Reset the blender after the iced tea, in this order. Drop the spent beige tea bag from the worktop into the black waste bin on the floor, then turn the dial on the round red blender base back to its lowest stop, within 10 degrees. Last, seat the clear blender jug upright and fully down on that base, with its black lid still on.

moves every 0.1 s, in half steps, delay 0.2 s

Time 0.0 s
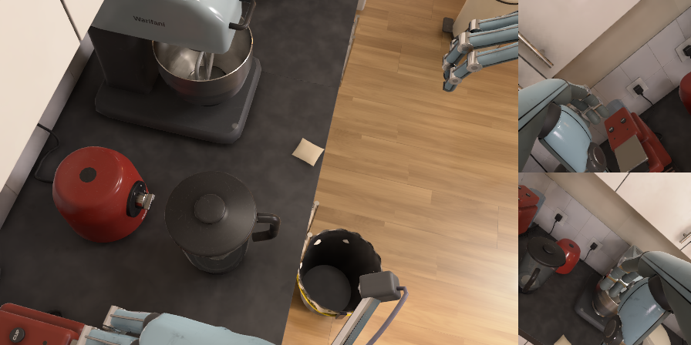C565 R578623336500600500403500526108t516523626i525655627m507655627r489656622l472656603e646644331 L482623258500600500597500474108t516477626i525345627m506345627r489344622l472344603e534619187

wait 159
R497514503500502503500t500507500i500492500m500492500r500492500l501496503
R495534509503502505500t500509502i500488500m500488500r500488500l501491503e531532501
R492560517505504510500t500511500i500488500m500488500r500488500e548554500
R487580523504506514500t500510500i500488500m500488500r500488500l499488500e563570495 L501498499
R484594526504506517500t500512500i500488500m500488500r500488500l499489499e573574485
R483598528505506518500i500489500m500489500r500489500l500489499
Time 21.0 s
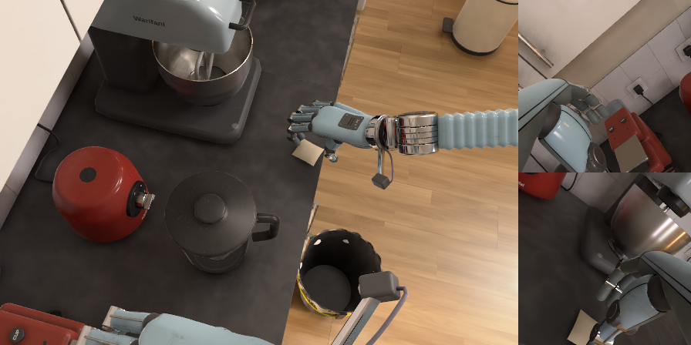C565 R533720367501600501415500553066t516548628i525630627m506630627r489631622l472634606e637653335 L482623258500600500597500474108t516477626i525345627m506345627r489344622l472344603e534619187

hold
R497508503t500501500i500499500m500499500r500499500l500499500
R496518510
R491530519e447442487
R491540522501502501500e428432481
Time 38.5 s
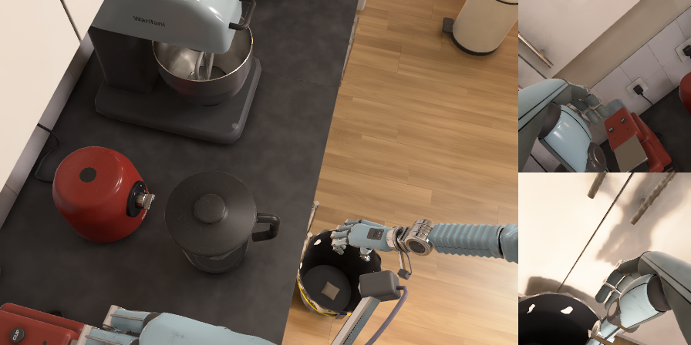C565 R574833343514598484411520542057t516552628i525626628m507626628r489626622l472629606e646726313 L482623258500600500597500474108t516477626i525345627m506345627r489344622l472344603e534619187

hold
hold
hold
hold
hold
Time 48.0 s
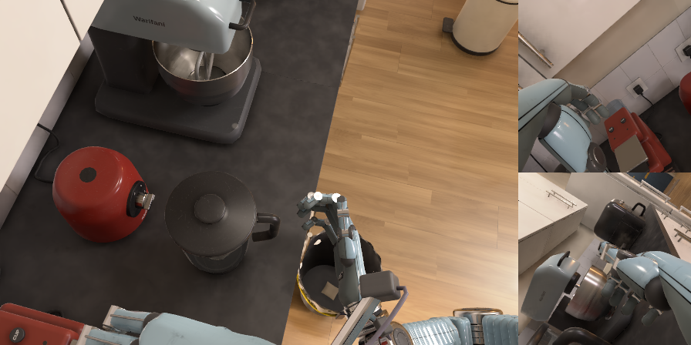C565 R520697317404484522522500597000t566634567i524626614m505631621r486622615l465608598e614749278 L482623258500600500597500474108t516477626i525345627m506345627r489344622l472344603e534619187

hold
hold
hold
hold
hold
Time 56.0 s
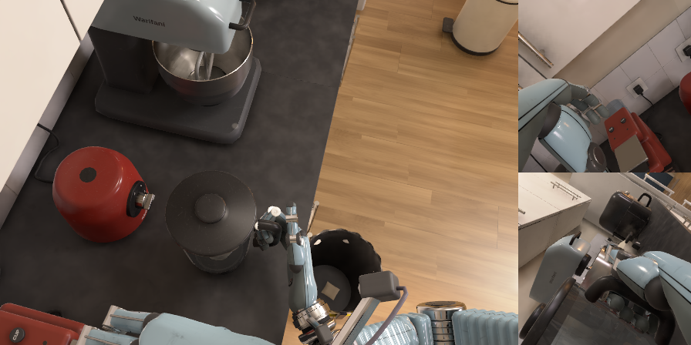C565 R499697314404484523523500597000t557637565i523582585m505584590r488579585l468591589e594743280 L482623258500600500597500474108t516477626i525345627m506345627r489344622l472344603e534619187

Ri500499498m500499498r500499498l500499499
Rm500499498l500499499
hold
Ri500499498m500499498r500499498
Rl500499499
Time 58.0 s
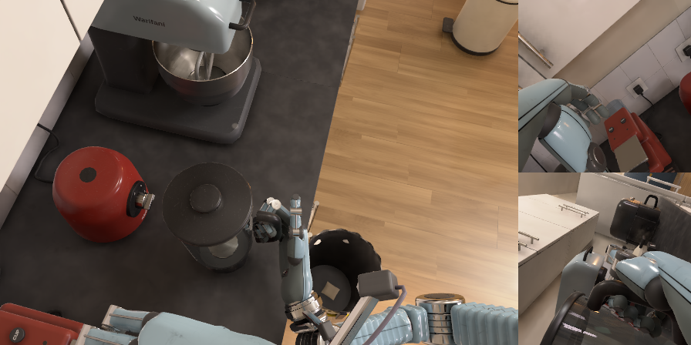C565 R499690317411461521525497597000t555637565i523579580m505581584r488576578l468584584e593742284 L482623259500600500597500474108t516477626i525345627m506345627r489344622l472344603e534619187

R503478505507500519500r500500499
R502480504507500519500r500500499
R500484503505500515500i500500498m500499499r500500499
R500488503503500511500
Ri500500499r500500499
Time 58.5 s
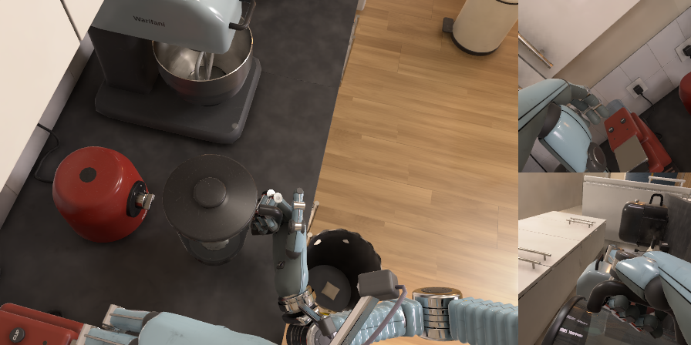C565 R500685319418446518525494597000t555637565i523578578m505581581r487576574l468583582e592740287 L482623259500600500597500474108t516477626i525345627m506345627r489344622l472344603e534619187

Ri500500499m500500499l500499500
hold
R501494499499500504500i500500499r500500499
Rm500500499
Ri500500499l500499500
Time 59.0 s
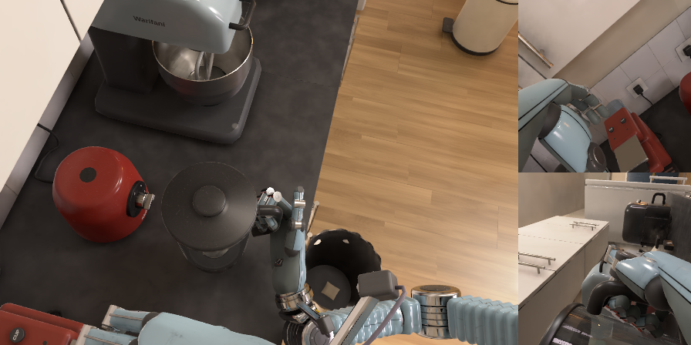C565 R500684319420442517525494597000t555637565i523576577m505580580r487576572l469582581e591740287 L482623258500600500597500474108t516477626i525345627m506345627r489344622l472344603e534619187

hold
Ri500500499m500500499
hold
Ri500500499
hold
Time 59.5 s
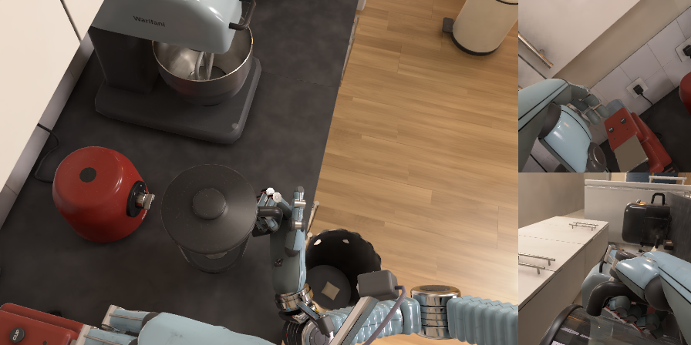C565 R500684319420442517525494597000t555637565i523575576m505580579r487576571l469581581e591740287 L482623258500600500597500474108t516477626i525345627m506345627r489344622l472344603e534619187

hold
Ri501500499
hold
hold
Ri500500499
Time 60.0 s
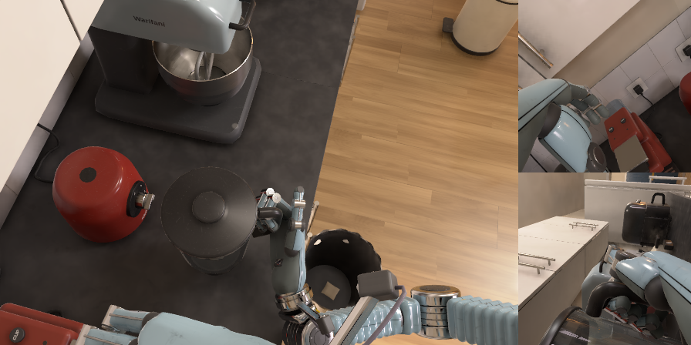C565 R500684319420442517525494597000t555637565i523574575m505580578r487576571l469581581e591740287 L482623258500600500597500474108t516477626i525345627m506345627r489344622l472344603e534619187

hold
hold
Ri500500499
hold
hold
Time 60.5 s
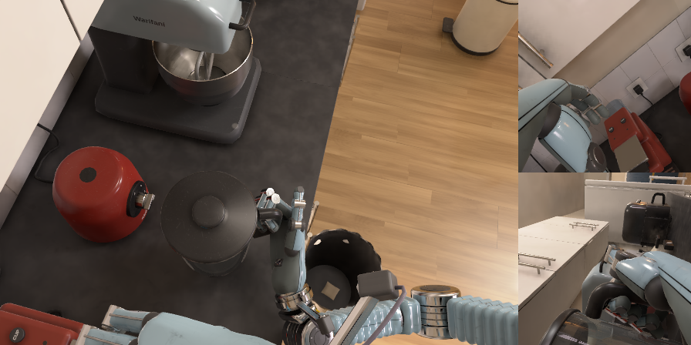C565 R500684319420442517525494597000t555637565i524573574m505580578r487576571l469581581e591740287 L482623258500600500597500474108t516477626i525345627m506345627r489344622l472344603e534619187

Ri500500499
hold
hold
Rt501500500i500500499
hold
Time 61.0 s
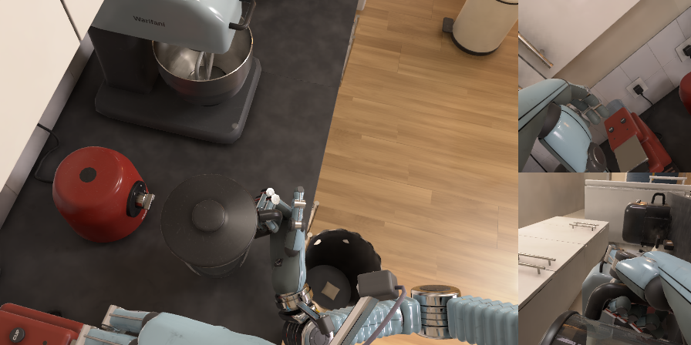C565 R500684319420442517525494597000t555637565i524572574m505580578r487576571l469581581e591740287 L482623258500600500597500474108t516477626i525345627m506345627r489344622l472344603e534619187

R501494499497500503500
Ri500500499
hold
hold
Ri500500499
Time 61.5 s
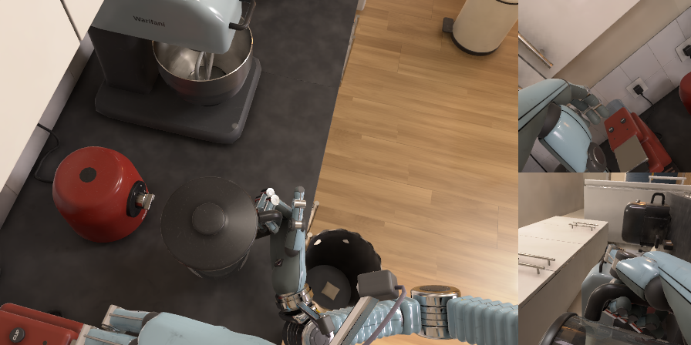C565 R500684319420442517525494597000t556637565i524571573m505580578r487576571l469581581e591740287 L482623258500600500597500474108t516477626i525345627m506345627r489344622l472344603e534619187

Rt501500500
hold
Ri500500499
hold
hold
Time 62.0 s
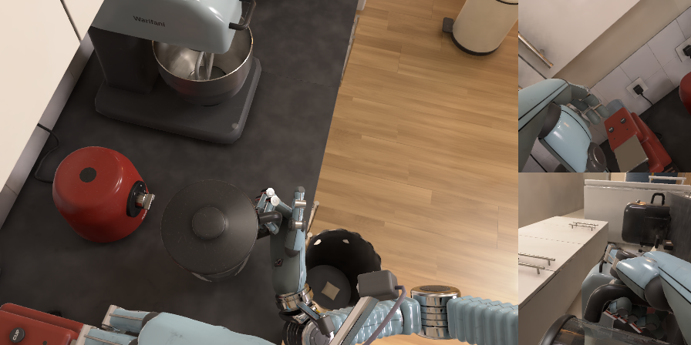C565 R500684319420442517525494597000t557637565i524570573m505580578r487576571l469581581e591740287 L482623258500600500597500474108t516477626i525345627m506345627r489344622l472344603e534619187

Ri500500499
hold
Rt501500500
Ri500501498
hold
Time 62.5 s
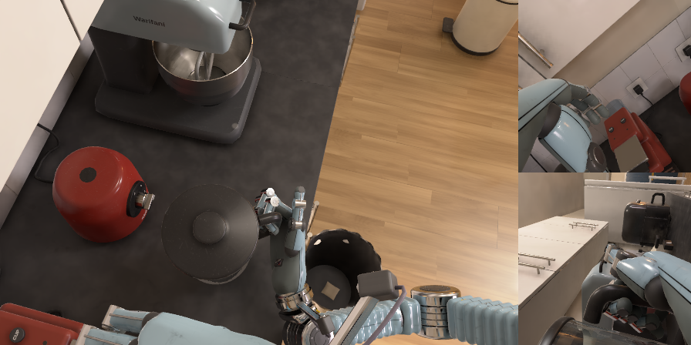C565 R500684319420442517525494597000t557637565i523569572m505580579r487576571l469581581e591740287 L482623259500600500597500474108t516477626i525345627m506345627r489344622l472344603e534619187

hold
Ri500500499
hold
hold
Ri500500499
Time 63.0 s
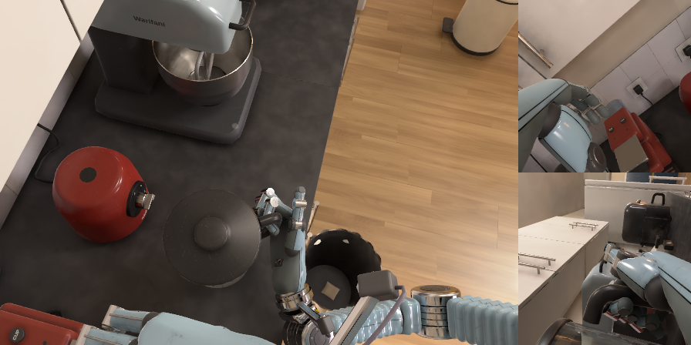C565 R500684319420442517525494597000t558637565i523568571m505580579r487576571l469581581e591740287 L482623259500600500597500474108t516477626i525345627m506345627r489344622l472344603e534619187

hold
hold
Ri500501499
hold
hold
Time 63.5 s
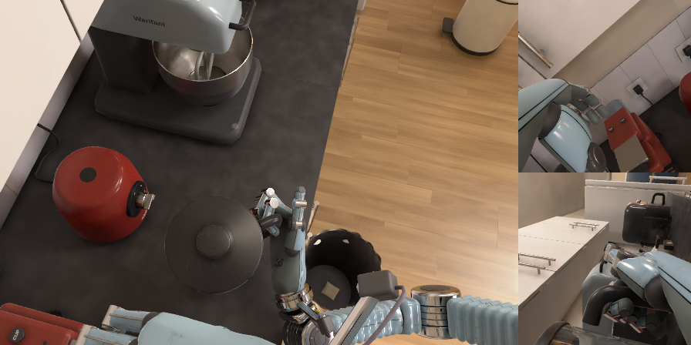C565 R500684319420442517525494597000t558637565i523567571m505580579r487576571l469581581e591740287 L482623258500600500597500474108t516477626i525345627m506345627r489344622l472344603e534619187

Ri500500499
hold
hold
Ri500501499
hold
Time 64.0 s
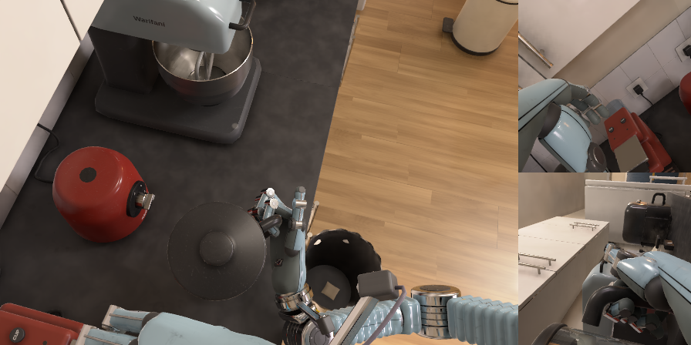C565 R500684319420442517525494596000t558637565i523566570m505580579r487576571l469581581e591740287 L482623258500600500597500474108t516477626i525345627m506345627r489344622l472344603e534619187

R500496500496500502500
Ri501500499
hold
hold
R501494499i500501499
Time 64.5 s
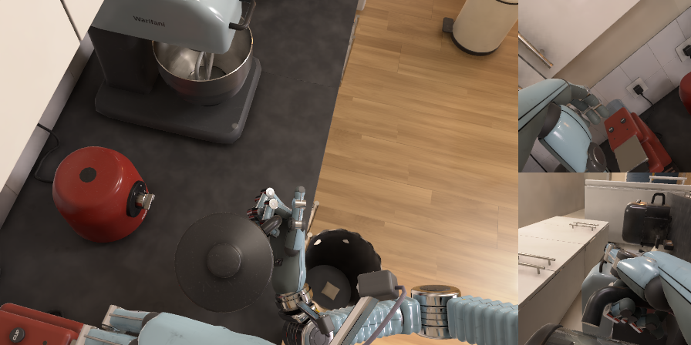C565 R500684319420442517525494596000t558637565i523566569m505580579r487576571l469581581e591740287 L482623258500600500597500474108t516477626i525345627m506345627r489344622l472344603e534619187

Ri500501499
hold
Ri500500499
hold
R500496497494500500500
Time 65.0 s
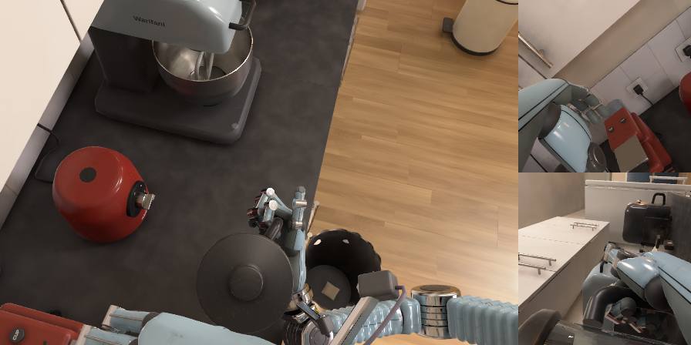C565 R500684319420442517525493596000t558637565i524564567m505580579r487576571l469581581e591740287 L482623258500600500597500474108t516477626i525345627m506345627r489344622l472344603e534619187

Ri500501499
R501494499i500501499
hold
Ri500501499
hold
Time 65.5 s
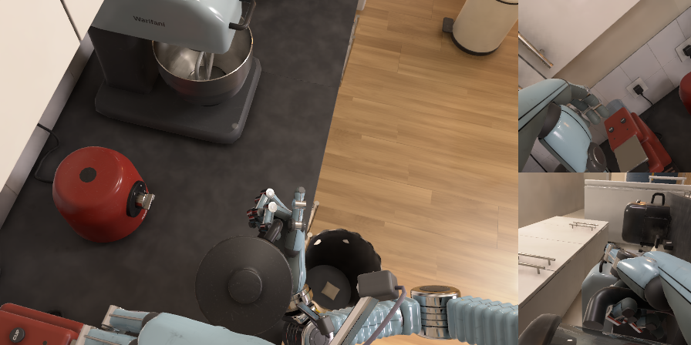C565 R500684319420442517525494597000t558637565i523563566m505580579r487576571l469581581e591740287 L482623258500600500597500474108t516477626i525345627m506345627r489344622l472344603e534619187

Ri500501499
Ri500501499
hold
Ri500501499
hold
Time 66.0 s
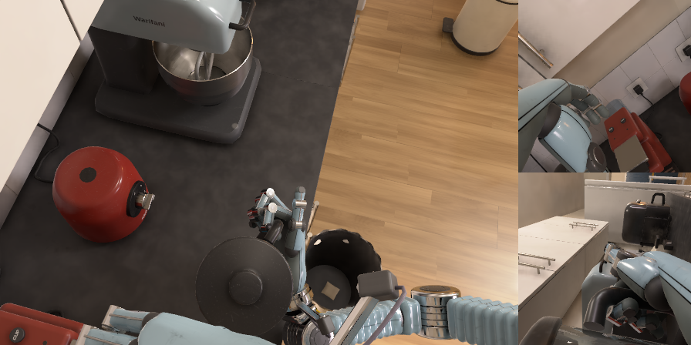C565 R500684319420442517525494597000t558637565i523562565m505580579r487576571l469581581e591740287 L482623258500600500597500474108t516477626i525345627m506345627r489344622l472344603e534619187

Ri501501499
hold
Ri500501499
hold
Ri500501499
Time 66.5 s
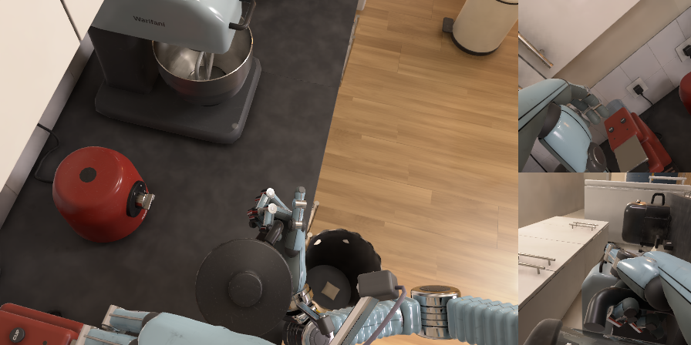C565 R500684319420442517525494597000t558637565i524562564m505580579r487576571l469581581e591740287 L482623258500600500597500474108t516477626i525345627m506345627r489344622l472344603e534619187

hold
hold
Ri500501499
hold
hold
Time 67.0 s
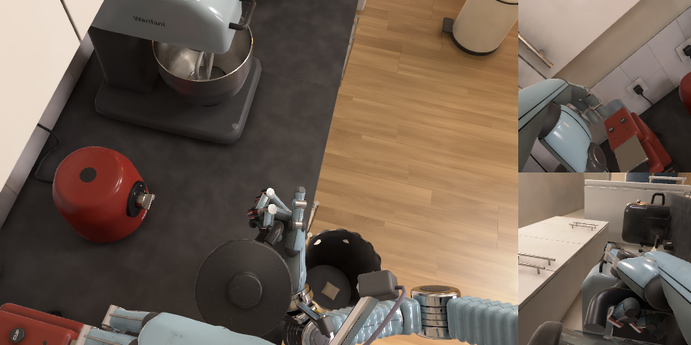C565 R500684319420442517525494597000t558637565i523561563m505580579r487576571l469581581e591740287 L482623258500600500597500474108t516477626i525345627m506345627r489344622l472344603e534619187

Ri501501499
hold
hold
Ri500501499
hold
